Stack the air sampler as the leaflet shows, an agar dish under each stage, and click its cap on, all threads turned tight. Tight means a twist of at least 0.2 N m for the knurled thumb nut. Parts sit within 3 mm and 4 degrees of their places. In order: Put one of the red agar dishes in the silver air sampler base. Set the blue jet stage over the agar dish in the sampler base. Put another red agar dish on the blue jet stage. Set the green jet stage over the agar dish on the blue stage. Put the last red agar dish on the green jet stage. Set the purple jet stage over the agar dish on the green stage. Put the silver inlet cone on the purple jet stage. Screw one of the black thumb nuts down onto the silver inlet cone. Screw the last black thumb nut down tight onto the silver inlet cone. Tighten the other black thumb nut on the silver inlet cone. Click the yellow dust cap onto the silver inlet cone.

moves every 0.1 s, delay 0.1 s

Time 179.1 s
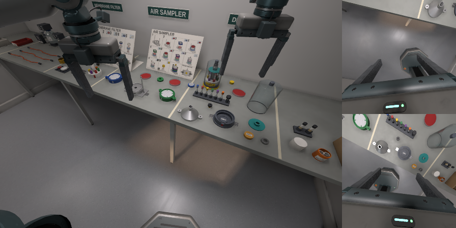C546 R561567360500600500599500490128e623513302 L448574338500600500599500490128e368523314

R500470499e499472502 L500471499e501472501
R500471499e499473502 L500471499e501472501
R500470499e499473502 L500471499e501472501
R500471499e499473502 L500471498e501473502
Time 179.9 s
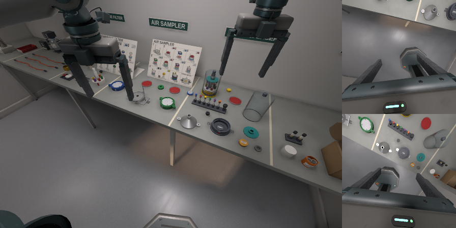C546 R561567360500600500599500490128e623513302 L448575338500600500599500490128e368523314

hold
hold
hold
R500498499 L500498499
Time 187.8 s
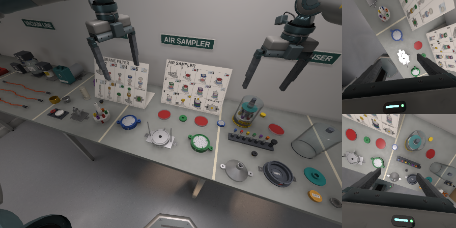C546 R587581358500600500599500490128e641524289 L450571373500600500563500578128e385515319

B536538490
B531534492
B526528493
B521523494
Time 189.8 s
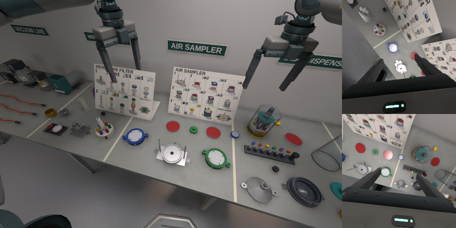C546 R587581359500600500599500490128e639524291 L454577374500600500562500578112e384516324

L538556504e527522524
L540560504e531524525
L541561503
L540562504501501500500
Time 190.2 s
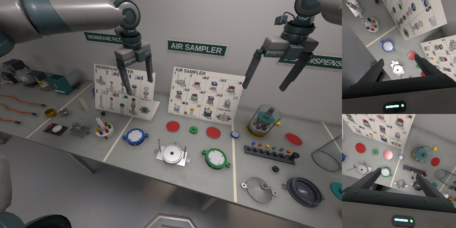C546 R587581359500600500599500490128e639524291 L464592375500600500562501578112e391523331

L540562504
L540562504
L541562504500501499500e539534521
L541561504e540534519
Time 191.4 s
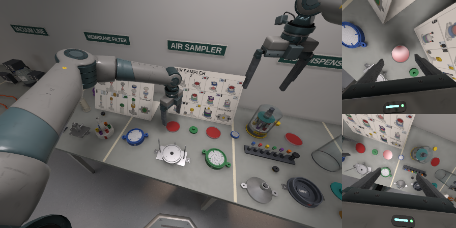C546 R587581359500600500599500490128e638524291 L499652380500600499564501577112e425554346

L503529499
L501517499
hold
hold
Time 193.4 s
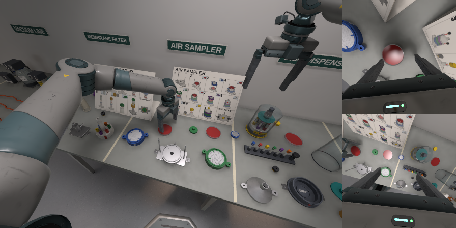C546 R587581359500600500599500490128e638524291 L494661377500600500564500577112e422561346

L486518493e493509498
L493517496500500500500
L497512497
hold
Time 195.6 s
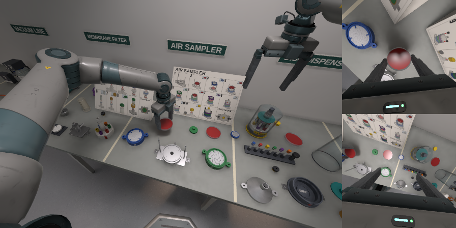C546 R587581359500600500599500490128e638524291 L489649370500600501564499577087e414553344

L512446445e500465497
L514454437499499500500e503469497
L515463432e507473498
L516471428
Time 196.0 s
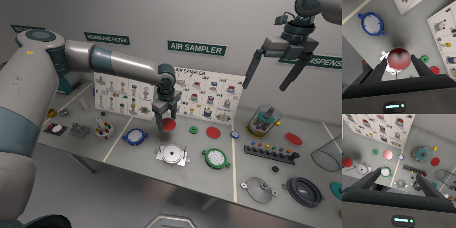C546 R587581359500600500599500490128e638524291 L493632354500600501563499578087e413541343

L514490434
L511518446
L507543464
L504561480
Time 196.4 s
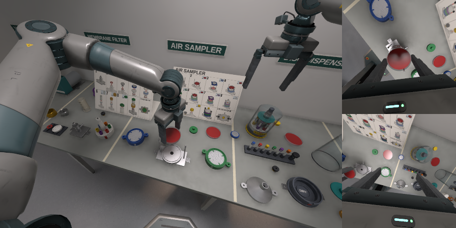C546 R587581359500600500599500490128e638524292 L498630336500600501563500578087e417536344

L501564491e513544506
L500561496
L499550497
L499538498
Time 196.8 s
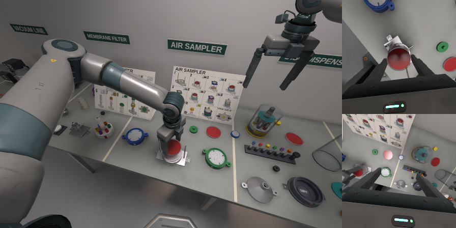C546 R587580359500600500599500490128e638523291 L499648332500600500563500578087e421547345

L499526498
hold
hold
hold
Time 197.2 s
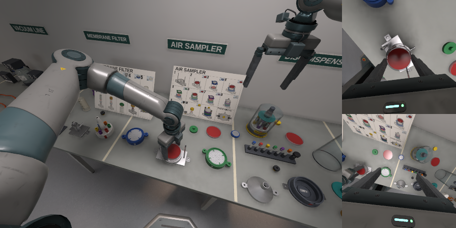C546 R587579359500600500599500490128e638523291 L499656332500600500563500578087e422555346

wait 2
L498501500
L498502500
L498504500
L499504500
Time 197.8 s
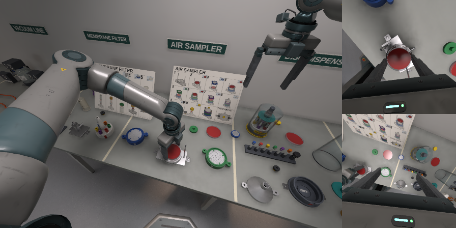C546 R587579359500600500599500490128e638523291 L499657332500600500563500578087e422555346

L499505500
L499505500
L499503499
hold
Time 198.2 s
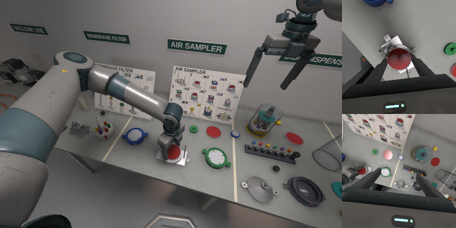C546 R587579359500600500599500490128e638523291 L499658332500600500563500578087e422557346

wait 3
L499500499
L500501499
hold
hold
L499501499500499500515
hold
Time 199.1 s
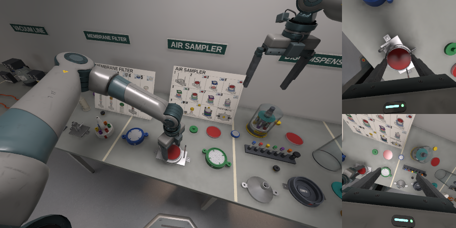C546 R587579359500600500599500490128e638523291 L499659333500600500563500578087e423557346

hold
hold
L499497499
L499488499
L496477500500498500526
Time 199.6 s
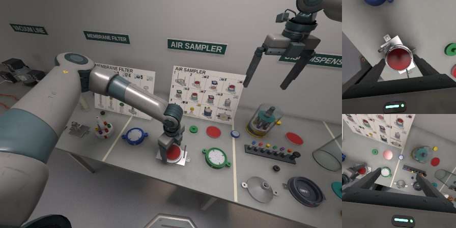C546 R587579359500600500599500490128e638523291 L499659332500600500562500578102e422557346

L486467506500494500500
L472461514500489500500e466471493
L456465523500485500500e450473487
L443473529500483500500e438478482
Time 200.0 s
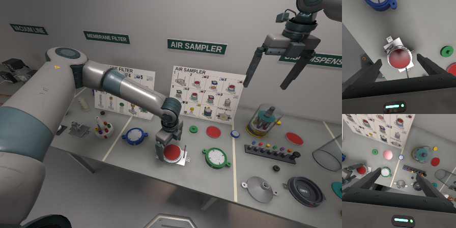C546 R587580359500600500599500490128e638523291 L496652334500600500558500581128e418552345

L434484532500482500500e435488478
L431489535500482500500e435492475
L430493535500482500500e438496473
L430497535500482500500e441499471
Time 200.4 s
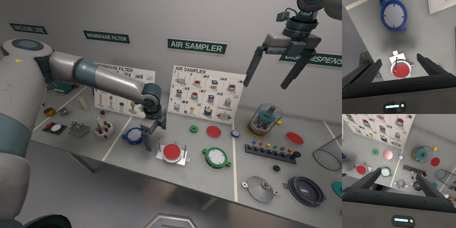C546 R587579359500600500599500490128e638523291 L478644344500600500543500590128e399546339

L431503534500482500500e449503472
L435509533501482501500
L447518527501484501500
L460525520501487501500
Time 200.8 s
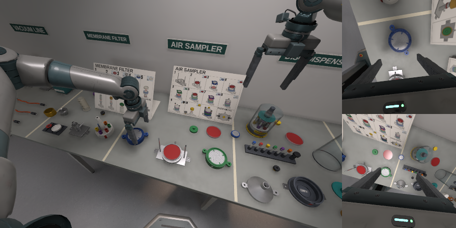C546 R587579359500600500599500490128e638523291 L457645354500600500525500597128e382546330

L476528511500491500500
L487526505
L495517502500497500500
hold
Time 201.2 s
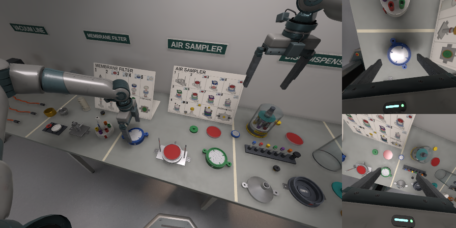C546 R587579359500600500599500490128e639523291 L447653360500600500513500599128e376551327

hold
hold
L500500499
hold
hold
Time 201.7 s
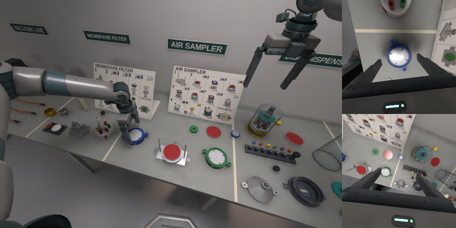C546 R587579359500600500599500490128e638523291 L447655360500600500512500599128e376552327

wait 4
L500508499e505502504
L500517499
L500524499
L500526499
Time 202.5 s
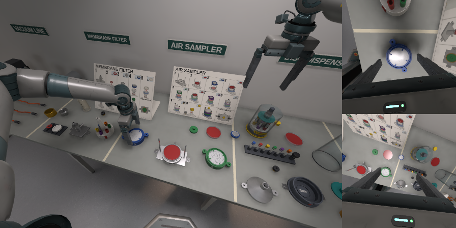C546 R587580359500600500599500490128e639524291 L447660360500600500512500599128e377554328

L499524499501500500500
L499520499
L500514498
L500507499
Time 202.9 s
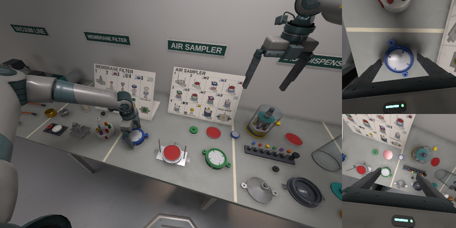C546 R587581359500600500599500490128e639524291 L447667360500600500512500599128e378559328

hold
hold
hold
L500499499500500500462
hold
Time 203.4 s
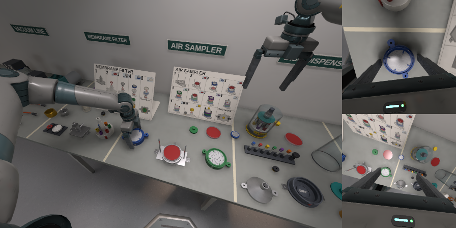C546 R587581359500600500599500490128e639524291 L447669360500600500512500599128e379560329

hold
hold
L499497499
L499488499
L500476499500501500500
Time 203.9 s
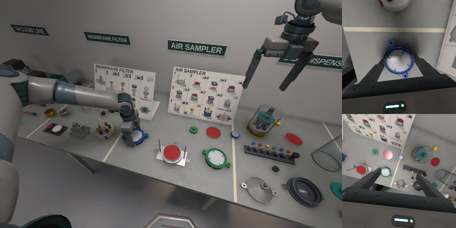C546 R587581359500600500599500490128e639524291 L447669360500600500512500599103e379560329

L501458499500504500500e495477498
L503443498500507500500e496469497
L509432494500509500500e499462498
L517429490500510500500e503462500
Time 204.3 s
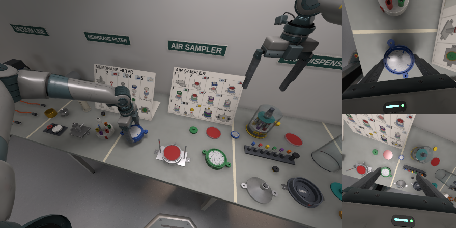C546 R587581359500600500599500490128e639524291 L447657360500600500516500599103e377555327

L529432483500511500500e512464505
L540439477500511500500e523467511
L552450471500511500500e533470517
L559460467499511500500
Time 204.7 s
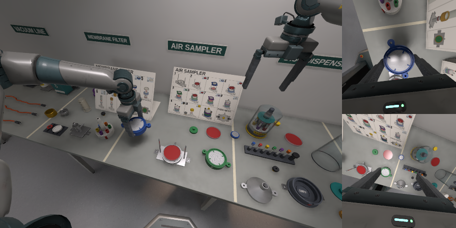C546 R587581359500600500599500490128e639524291 L456637355500600501527499596103e379543328

L564468465499511500500
L566473464499511500500
L566479463500511500500
L563486465500510500500e562488522
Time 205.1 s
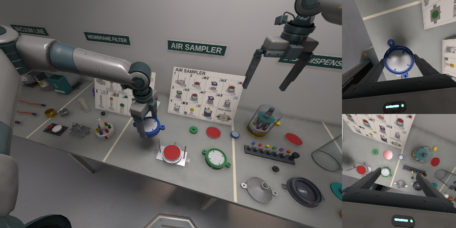C546 R587581359500600500599500490128e639524291 L475627345500600500538500593103e392536335

L555498468500509500500
L545509475500508499500
L529517483500506499500
L516519490500504499500
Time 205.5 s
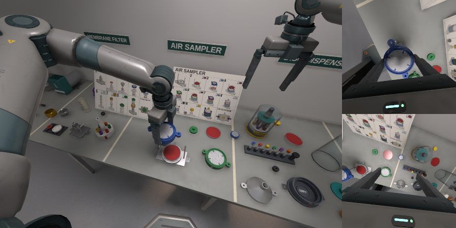C546 R587581359500600500599500490128e638524291 L492626336499600500547500588103e410533341

L506514495
hold
hold
L499500499
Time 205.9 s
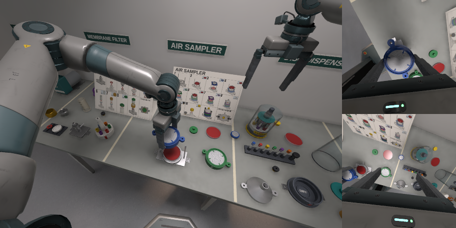C546 R587581359500600500599500490128e638524291 L495631335500600500549500587103e415537343

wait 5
L498499499
hold
hold
L505503495500501500500
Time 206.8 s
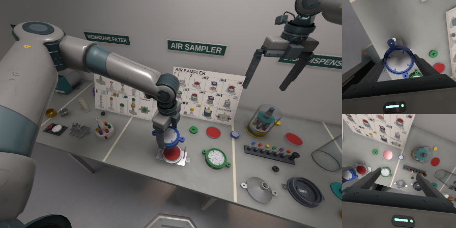C546 R587581359500600500599500490128e638524291 L495631335500600500549500587103e414537343

L511508492
L513513491
L510515492
L506514495
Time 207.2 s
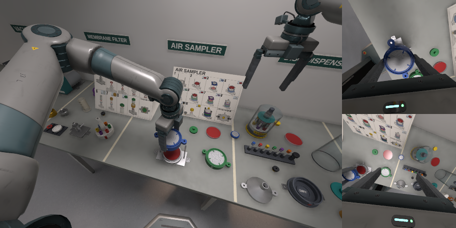C546 R587581359500600500599500490128e638524291 L498634333500600500550500587103e418538344

L502513497
L500515498
L499519498
L499527499e504517503
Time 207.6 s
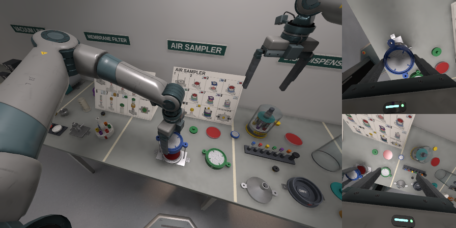C546 R587581359500600500599500490128e638524291 L499639332500600500550500587103e420542345

L499534499
L499540499
L499542499
L499538499
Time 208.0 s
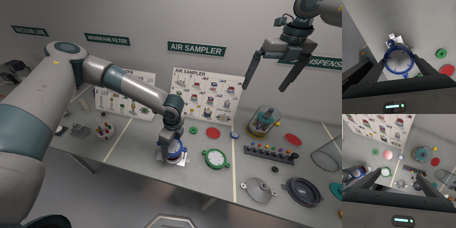C546 R587582359500600500599500490128e639525291 L499651332500600500550500587103e421549346

L499532499
L499524499
L499517499
hold
